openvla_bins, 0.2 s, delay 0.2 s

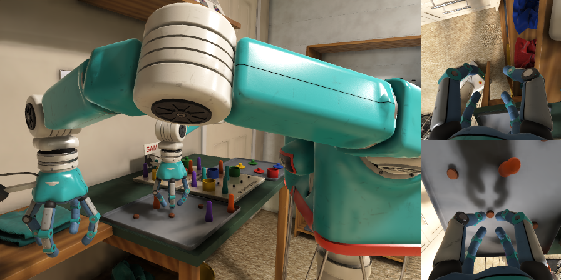R -112 181 812, -1 99 17, 98 -2 19, 28, tips 0 -20 123, 20 0 123, 0 21 123, -20 0 123. L -255 171 488, -2 99 16, -100 -1 -5, 60, tips 0 37 123, 37 0 123, 0 -37 123, -37 0 123. Base. Camera 363, 1 -99 -16

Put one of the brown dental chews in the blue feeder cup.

128 142 130 128 128 128 57 128 128 128 128 128 128 128 128 128 128 128 128 128 128 128 128 128 128 121 128 128 128 128 128 128 128 128 128 128 128 128 128 128 128
